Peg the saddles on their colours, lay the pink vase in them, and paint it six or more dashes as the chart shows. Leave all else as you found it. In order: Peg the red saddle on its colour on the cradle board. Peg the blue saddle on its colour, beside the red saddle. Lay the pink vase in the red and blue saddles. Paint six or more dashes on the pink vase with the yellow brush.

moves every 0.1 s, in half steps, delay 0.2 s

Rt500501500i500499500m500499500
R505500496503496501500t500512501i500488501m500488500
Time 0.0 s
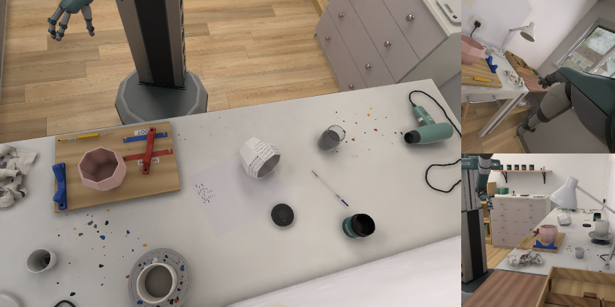C566 R397671419475588459445453431096t515488623i521606624m504606625e387575411

R510502489507492501500t500511501i500486501
R517504479510486502500t500514501i500487500m500488500
R524506471514480502500t500513500i500488500m500488500
R529506462518474505500t500512500i500488500m500488500
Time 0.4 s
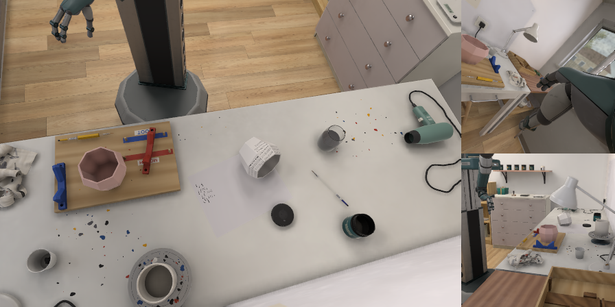C566 R399671417476589461448455427081t515499624i521593625m504596625e388574410

R535508457520470506500t500512500i500488500m500488500
R538510453522468505500t500504500i500495500m500490500
R541510452523468507500t500503500i500496500m500495500
R541508452521466508500t500503500m500496500
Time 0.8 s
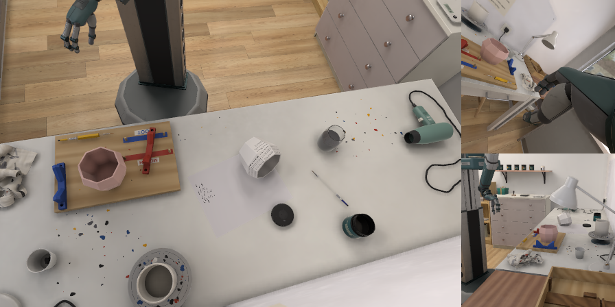C566 R404673411479592467462462416055t515512624i521580625m504583625e397567404

R543510451521466508500
R542510449521466508500t500501500i500499500m500499500
R544510448522466509500t500507499i500495499m500497499
R544510448522466509500t500501500i500499500m500499500
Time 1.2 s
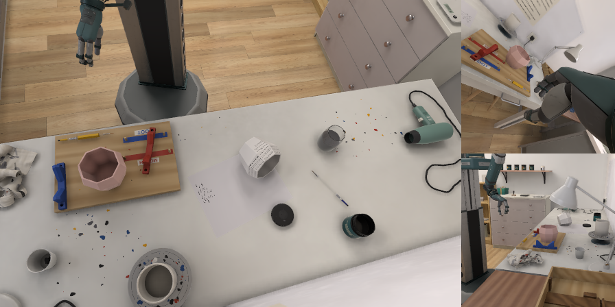C566 R412675402480595477486474404045t515516625i521576625m504576625e409556398

R545510450520468510500t500501500i500501500m500501500
R547510449520468510500
R548510448520466510500m500501500
R548512446520466510500
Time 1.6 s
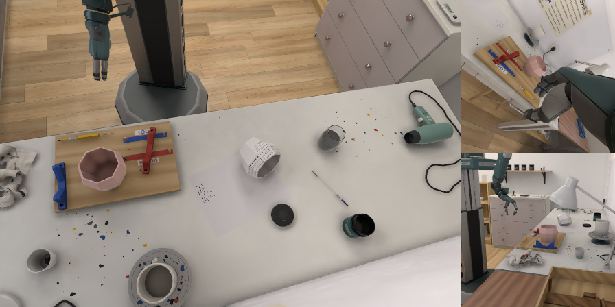C566 R422678391477596488513491401042t515518624i521575625m504575625e421547395

R548512446520468510500
R548512448520468510500
R548512451521466512500
R547514454521466512500
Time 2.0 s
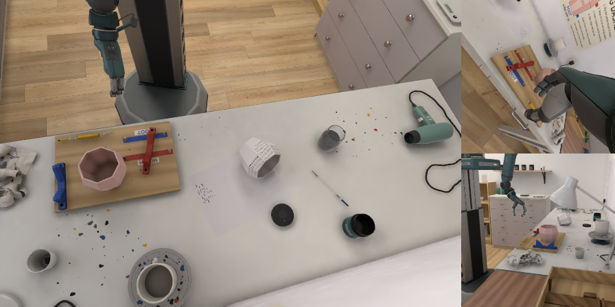C566 R432681380471595496536507407043t515518624i521576625m504576625e432540395

R545514454521468512500
R542516458521468512500
R537518460521468512500
R535518466521468512500
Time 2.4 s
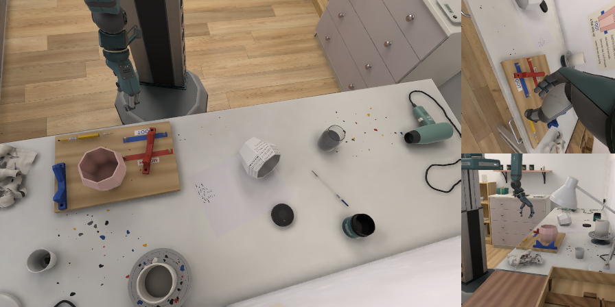C566 R440683371462592502556524421043t515518624i521576625m504576625e440539396

R530518470521468512500
R529520473522468509500
R527520474522470509500
R526520475522470509500
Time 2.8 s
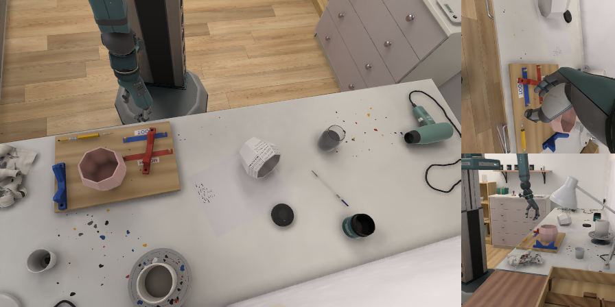C566 R446687364453588506569541440043t515518624i521576625m504576625e446542396

R524520475522468509500
R526520475523468507500
R524520475523468507500
R522518476520470506500
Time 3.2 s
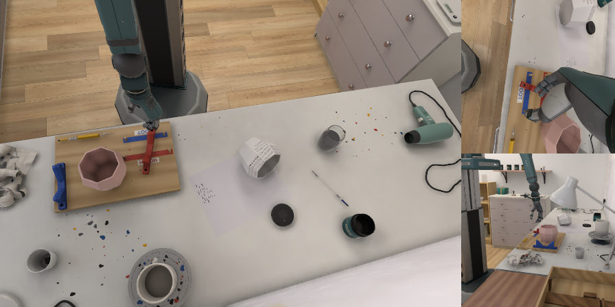C566 R451691359445583508577554465043t515518624i521576625m504576625e450549395

R519516480520472504500
R516514483515478504500
R512512488512484503500
R507508492507490501500
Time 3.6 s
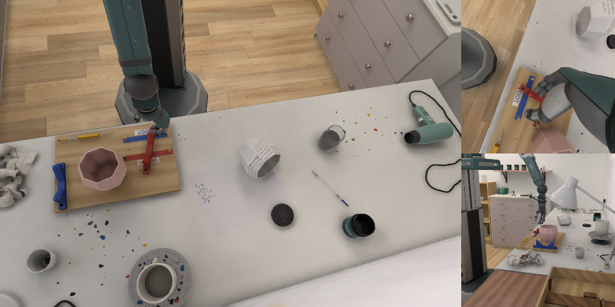C566 R455694355441580508579560487043t515518624i521576625m504576625e453560396

hold
hold
hold
hold
